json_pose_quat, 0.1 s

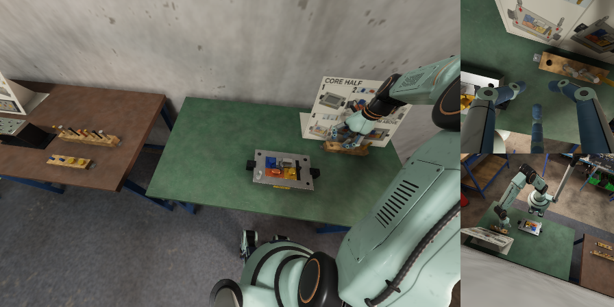R 494 -206 956, 1 2 -100, -24 -97 -2, 44, tips 0 -30 147, 26 14 146, -26 15 146. Base. Camera 38 220 1506, 49 7 -87, 15 -99 0
{"arm": {"position": [0.494, -0.206, 0.956], "rotation": [0.009, -0.992, 0.123, -0.004], "gripper": 0.044, "thumb": [0.000, -0.030, 0.147], "index": [0.026, 0.014, 0.146], "middle": [-0.026, 0.015, 0.146]}, "base": [0.000, 0.000, 0.000]}

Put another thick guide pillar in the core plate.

{"arm": {"position": [0.523, -0.256, 0.947], "rotation": [0.002, -0.992, 0.123, -0.006], "index": [0.026, 0.015, 0.147]}}
